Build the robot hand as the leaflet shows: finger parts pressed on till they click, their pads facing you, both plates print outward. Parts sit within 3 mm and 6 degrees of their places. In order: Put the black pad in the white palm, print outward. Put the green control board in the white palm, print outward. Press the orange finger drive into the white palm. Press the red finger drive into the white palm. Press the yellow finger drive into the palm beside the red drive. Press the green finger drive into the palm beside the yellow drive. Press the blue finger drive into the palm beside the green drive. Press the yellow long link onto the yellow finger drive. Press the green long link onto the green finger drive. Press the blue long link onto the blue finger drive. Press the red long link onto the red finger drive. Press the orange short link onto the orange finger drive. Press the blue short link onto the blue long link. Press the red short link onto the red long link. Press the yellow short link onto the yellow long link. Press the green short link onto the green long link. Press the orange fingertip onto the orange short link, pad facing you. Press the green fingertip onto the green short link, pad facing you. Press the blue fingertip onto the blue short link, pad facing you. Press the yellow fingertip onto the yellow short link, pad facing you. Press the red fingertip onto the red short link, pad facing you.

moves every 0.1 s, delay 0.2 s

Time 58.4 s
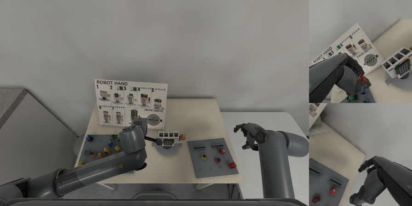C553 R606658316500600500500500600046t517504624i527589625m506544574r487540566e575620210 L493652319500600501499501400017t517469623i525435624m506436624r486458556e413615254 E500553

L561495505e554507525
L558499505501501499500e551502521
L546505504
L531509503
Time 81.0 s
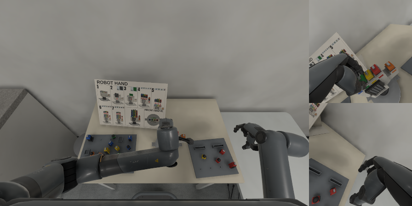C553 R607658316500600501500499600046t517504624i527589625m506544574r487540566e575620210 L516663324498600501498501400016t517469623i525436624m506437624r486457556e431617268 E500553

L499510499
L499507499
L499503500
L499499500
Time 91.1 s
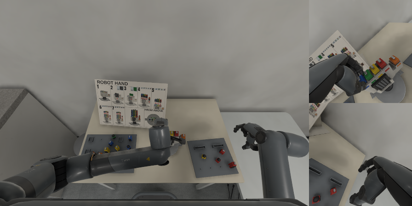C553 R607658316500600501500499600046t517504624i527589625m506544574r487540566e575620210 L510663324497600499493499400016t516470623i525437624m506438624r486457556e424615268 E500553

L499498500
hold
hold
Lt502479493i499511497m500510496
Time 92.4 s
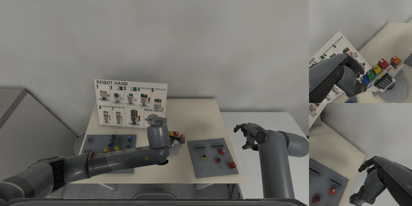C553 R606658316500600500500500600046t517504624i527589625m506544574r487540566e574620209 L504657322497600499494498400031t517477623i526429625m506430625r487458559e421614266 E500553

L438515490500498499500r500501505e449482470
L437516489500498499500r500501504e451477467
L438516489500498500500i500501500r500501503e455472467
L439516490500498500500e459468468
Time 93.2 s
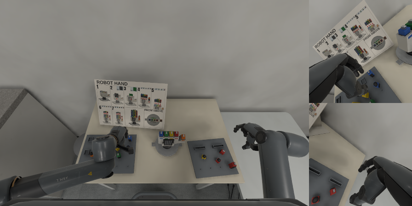C553 R606658316500600500500500600046t517504624i527589625m506544574r487540566e575620210 L451670313499600500499500400033t517478623i526429625m506429625r487460566e384591241 E500553

L457521493e491483484
L474523495e499498491
L489515498500499500500e501502496
L497505500
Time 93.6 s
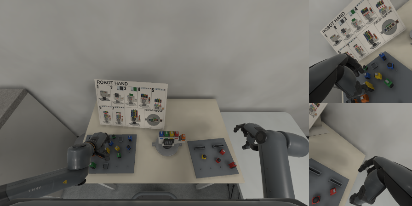C553 R607658316500600500500500600046t517504624i527589625m506544574r487540566e575620210 L435678310499600500501500400033t517478623i526429625m506429625r487460567e379583234 E500553

hold
hold
L499509500500502500500
L499517501501504500500
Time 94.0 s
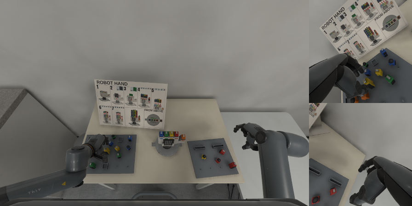C553 R606658316500600500500500600046t517504624i527589625m506544574r487540566e575620210 L434679310500600500502500400033t517478623i526429625m506429625r487460567e379583233 E500553

L500520502
L500518501500501500500t500498500i500503500m500503500
L500511500t500492500i499509500m500509500
Lt500489500i499511500m500511500
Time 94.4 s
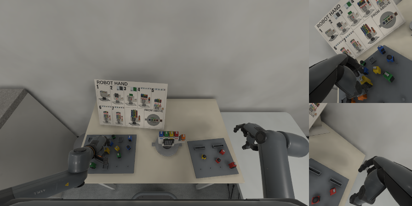C553 R607658316500600500500500600046t517504624i527589625m506544574r487540566e575620210 L434687310500600500498500400032t517478623i526429625m506429625r487460567e382588233 E500553

Lt500497499i500502499m500502499
Lt501493498i500503498m500502498r500500498
Lt502488497i500505498m500504498r500500497
L501498500m500505498
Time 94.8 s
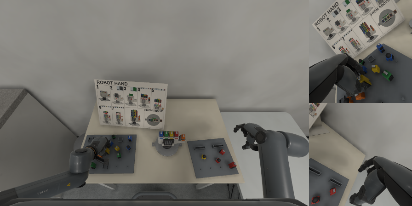C553 R606658316500600500500500600046t517504624i527589625m506544574r487540566e575620210 L434688310500600500498500400020t517472623i525435624m506435624r487460566e382589233 E500553

L503486500m500505498r500500497
L508472501t501489497i499508498m500506498r500500497
L525468503e496493510
L542471506r500500497e504508515
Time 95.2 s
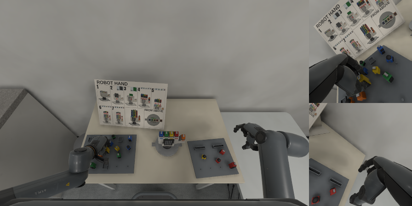C553 R607658316500600500500500600046t517504624i527589625m506544574r487540566e575620210 L436682310500600500498500400019t517471623i525436625m506436624r487459562e380586233 E500553

L551473507500501500500e511519517
L554473507e516525519
L554473508t501488497r500499498e521529521
L554473507e525529524
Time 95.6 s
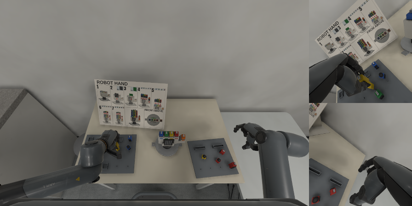C553 R606658316500600500500500600046t517504624i527589625m506544574r487540566e575620210 L459668313500600500498500400019t517471623i525436624m506436624r487459559e384592240 E500553

L553473507501500500500e530528526
L553473507r500499498e534528528
L553473507e539526530
L553473507e543522531
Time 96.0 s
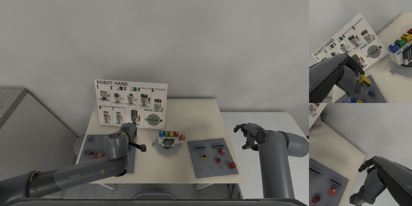C553 R607658316500600500500500600046t517504624i527589625m506544574r487540566e575620210 L479658316500600501498501400019t516471623i525436624m506436624r487458557e397605252 E500553

L554474507e547518531
L554476507e550514530
L555482507e551510528
L553490506501501500500e549505524
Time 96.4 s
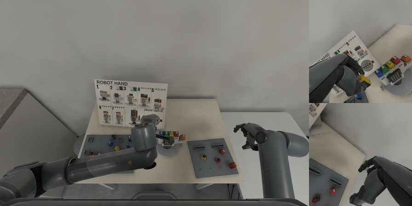C553 R606658316500600500500500600046t517504624i527589625m506544574r487540566e575620210 L506645320500600501498501400019t516471623i525436624m506436624r486458556e418613265 E500553

L542500505
L528507504
L513507502
hold
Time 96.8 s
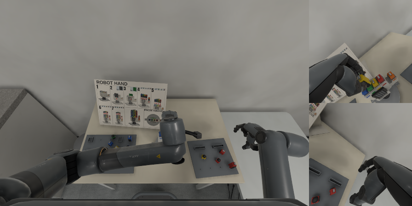C553 R606658316500600500500500600046t517504624i527589625m506544574r487540566e574620209 L521646322499600502497502400019t516471623i525436624m506436624r486458556e434615273 E500553

hold
hold
L500502501499497500500
L500504501499495500500
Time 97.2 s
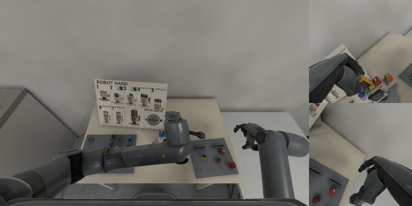C553 R607658316500600500500500600046t517504624i527589625m506544574r487540566e575620210 L522646322500600502497502400019t516471623i525436624m506436624r486458556e436615273 E500553

L500505500
L500504500500499500500
L499504500
L499504500
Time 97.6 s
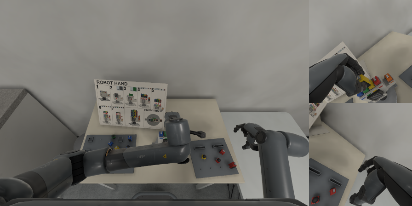C553 R606658316500600500500500600046t517504624i527589625m506544574r487540566e575620210 L522648323500600501502501400019t516471623i525436624m506436624r486458556e437616272 E500553

L500504500
L500503500
hold
hold
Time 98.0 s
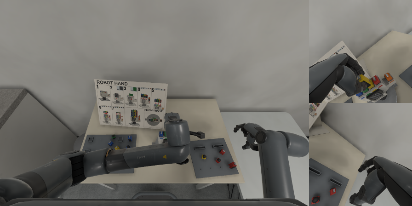C553 R606658316500600500500500600046t517504624i527589625m506544574r487540566e575620210 L522650323500600501502501400019t516471623i525436624m506436624r486458556e437616272 E500553

L500500500
hold
Lt502485496i499508498m500507498
L500503500t503476492i499512496m500511496r500500501
L500505500t504473490i499514495m500512495
L500507499t504472490i499515495m500513495
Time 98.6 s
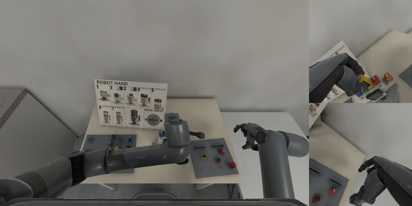C553 R606658316500600500500500600046t517504624i527589625m506544574r487540566e575620210 L522650323500600501502501400018t516470623i525436624m506436624r486458557e437616271 E500553

L499509499r500499500
L499511500m500513495
L499514500499500501500
hold
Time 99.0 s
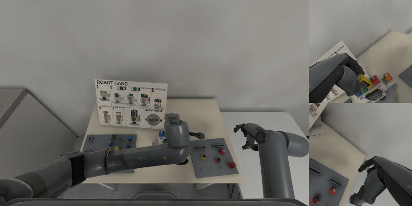C553 R607658316500600501500499600046t517504624i527589625m506544574r487540566e575620210 L522651323500600502502502400017t516470623i525437624m506437624r486457557e437616272 E500553

hold
L499509500
L499505500
L500501500
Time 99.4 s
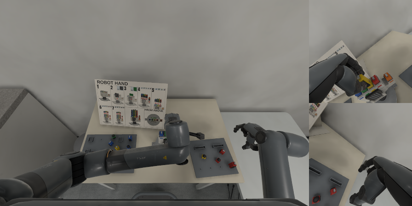C553 R607658316500600501500499600046t517504624i527589625m506544574r487540566e575620210 L522651323500600502502502400017t516470623i525437624m506437624r486457557e437616272 E500553

L500498500e500498503
L500498500
hold
hold
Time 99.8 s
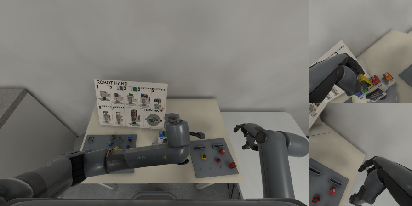C553 R606658316500600500500500600046t517504624i527589625m506544574r487540566e575620209 L522650323499600501502501400017t516470623i525436625m506436625r486457557e437616272 E500553

L500499500t502486496i499508498m500507497
Lt500501500i500501500m500501500
L500500500i500499500m500499500
Lt500501500i500498500m500498500
Lt500501500i500498500m500498500
L499497499t500502500i500497500m500497500
L495485498t500506500i501494500m500494500r500502504
L488476497r500502506
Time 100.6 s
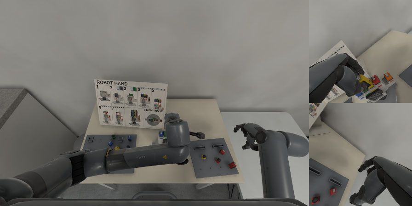C553 R606658316500600500500500600046t517504624i527589625m506544574r487540566e575620210 L522650323499600501502501400023t516473624i525434625m506434625r486457557e437616272 E500553

L470485491i500497500r500502507
L451499485t501501500r500501505e454498481
L442509483r500501504e444494474
L442515483e443489469
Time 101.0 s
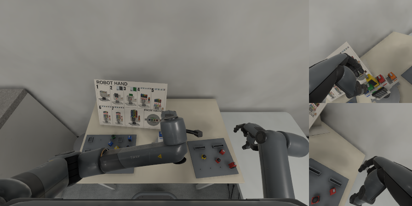C553 R606658316499600500500500600046t517504624i527589625m506544574r487540566e574620209 L512644320499600501502501400034t516478624i526428625m506428625r487459563e425615267 E500553

L443519483499500500500e445484465
L445520484e448477464
L446521484e451471464
L445521483e455465465
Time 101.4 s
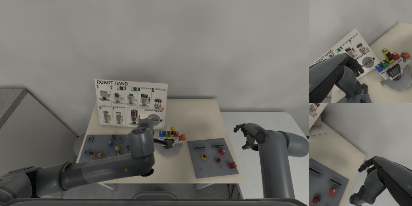C553 R607658316500600500500500600046t517504624i527589625m506544574r487540566e575620210 L488650312500600501502501400034t517478624i526428625m506428625r487460566e401608253 E500553

L444520483500500500500e459460466
L444521483e465456469
L444521484e471453473
L444520484e477453477
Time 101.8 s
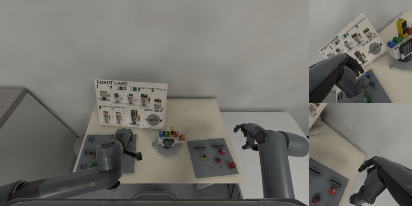C553 R607658316500600500500500600046t517504624i527589625m506544574r487540566e575620210 L464659305500600501501501400034t517478624i526428625m506428625r487460566e383591238 E500553

L445520483e482455481
L445521483
L445520483
L448521484
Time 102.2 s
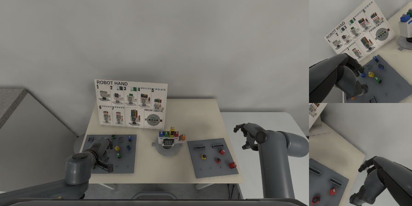C553 R606658316500600500500500600046t517504624i527589625m506544574r487540566e575620210 L439668297500600501501501400034t517478624i526428625m506428625r487460566e375572229 E500553

L462524489499500500500
L479524494
L492515498500500500500
L498505499
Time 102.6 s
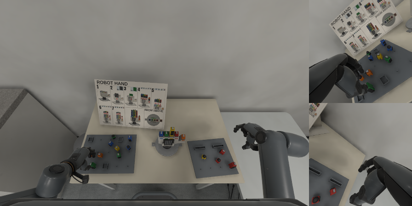C553 R607658316500600500500500600046t517504624i527589625m506544574r487540566e575620210 L421678292500600500500500400034t517478624i526428625m506428625r487460566e375567225 E500553

hold
hold
L500508501
L501517501e503515500
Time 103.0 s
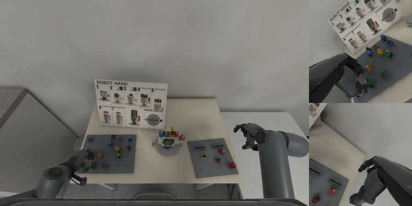C553 R606658316500600500500500600046t517504624i527589625m506544574r487540566e574620210 L419680291500600500500500400034t517478624i526428625m506428625r487460566e375568224 E500553

L501520501e505519500
L500518501t500497500i500504500m500504500e505516498
L500511500t500492500i499510500m500510500e504511499
Lt500496500i500504500m500504500e501503500
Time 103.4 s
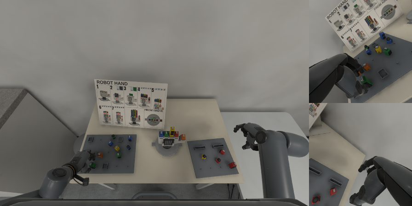C553 R606658316500600500500500600046t517504624i527589625m506544574r487540566e575620210 L419687292500600500501500400033t517478624i526429625m506428625r487460566e377575224 E500553

Lt500494499i500503499m500503499r500500499
Lt501490498i500504499m500504498r500500497
Lt501486496i499507498m500507497
L501497500t501488497r500500497
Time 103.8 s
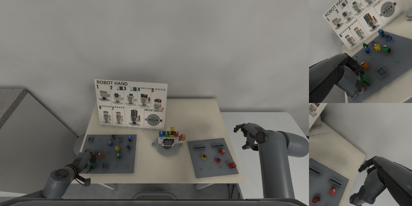C553 R606658316500600500500500600046t517504624i527589625m506544574r487540566e575620210 L419689292500600500501500400021t517472623i525435625m506434625r487460566e377576224 E500553

L505484501i499507498r500500497
L511471503m500506498
L529468509r500500497
L548472515r500500497
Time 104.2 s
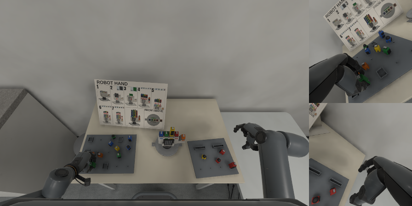C553 R607658316500600500500500600046t517504624i527589625m506544574r487540566e575620210 L421684292500600500501500400019t517470623i525435625m506435624r487460562e376572225 E500553

L557474518501501500500e506524515
L558474519e509530519
L557474519r500499498e514535521
L557474518500501500500e520540523
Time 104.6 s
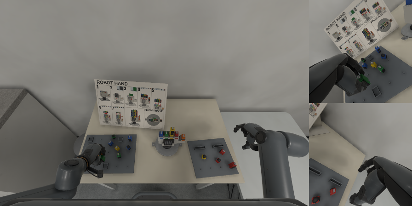C553 R606658316500600500500500600046t517504624i527589625m506544574r487540566e574620210 L444670300500600501500501400019t517470623i525436625m506436624r487460559e378580231 E500553

L558474518e525542526
L558474518500501500500r500498499e531542531
L558473518e537540534
L558474518e543536537
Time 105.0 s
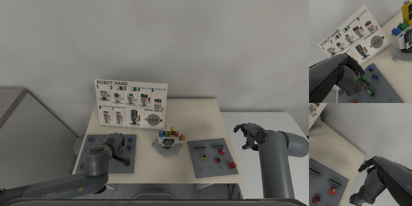C553 R607658316500600500500500600046t517504624i527589625m506544574r487540566e575620210 L466661307500600501499501400019t517470623i525436625m506436624r487459557e389598243 E500553

L558475518501501500500e548530539
L558476518e552523539
L558480518e555517537
L556487518500501500500e554511532
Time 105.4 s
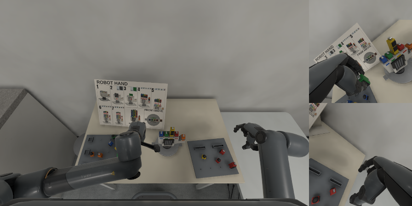C553 R606658316500600500500500600046t517504624i527589625m506544574r487540566e575620210 L494648316500600502498502400019t517470623i525436625m506436624r486457556e409611260 E500553

L546499514e543506522
L532507510e528503513
L515507505
hold
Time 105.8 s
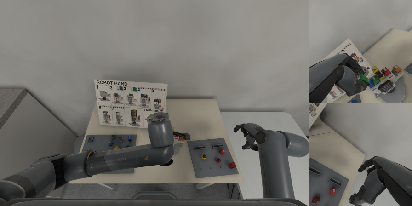C553 R606658316500600500500500600046t517504624i527589625m506544574r487540566e574620209 L514647322499600501498501400019t517470623i525436625m506436624r486457556e428615270 E500553

hold
hold
L499502500501501498500
L499504501501502496500
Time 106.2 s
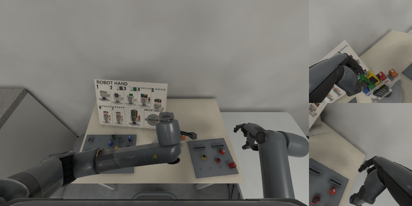C553 R607658316500600500500500600046t517504624i527589625m506544574r487540566e575620210 L515648322500600501498501400019t517470623i525436625m506436624r486457556e430615271 E500553

L499505501
L499504500500501499500
L500504499
L500504500
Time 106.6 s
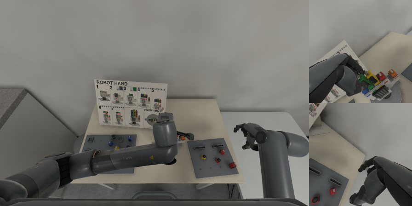C553 R606658316500600500500500600046t517504624i527589625m506544574r487540566e575620210 L515649323503600502496502400019t517470623i525436625m506436624r486457556e427615269 E500553

L500504500
L500504500
L499504500
hold
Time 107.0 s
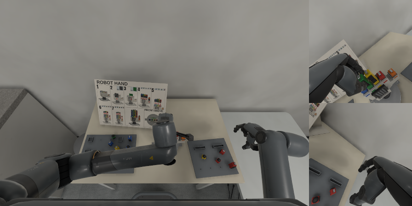C553 R606658316500600500500500600046t517504624i527589625m506544574r487540566e574620210 L515651323504600503495503400018t517470623i525436625m506436624r486457556e427615269 E500553

hold
hold
L500502500500497500500t501485496i499509498m500507498
L500504500500495500500t502477492i499513496m500511496r500500501
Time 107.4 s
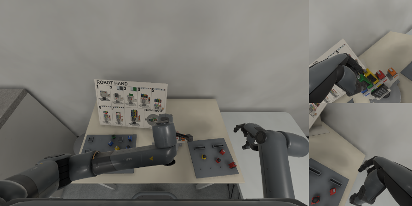C553 R606658316500600500500500600046t517504624i527589625m506544574r487540566e575620209 L515651322503600502495502400019t517470623i525436625m506436624r486457556e427615269 E500553

L500506500t503474490i499514495m500512495
L500508500t504473490i499515495m500513495
L499510500
L499512500r500500499
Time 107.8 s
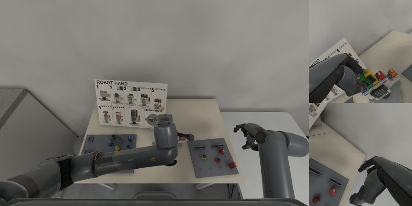C553 R607658316500600500500500600046t517504624i527589625m506544574r487540566e575620210 L515652323504600503500503400017t516470623i525437624m506436624r486457557e428616269 E500553

hold
hold
L500507500
L500503500
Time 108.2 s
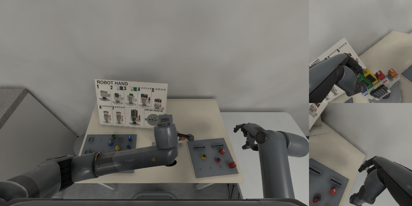C553 R607658316500600501500499600046t517504624i527589625m506544574r487540566e575620210 L516653323504600503500503400017t516470623i525437624m506436624r486457556e428616269 E500553

L500499501
L500496500
L500496500
hold
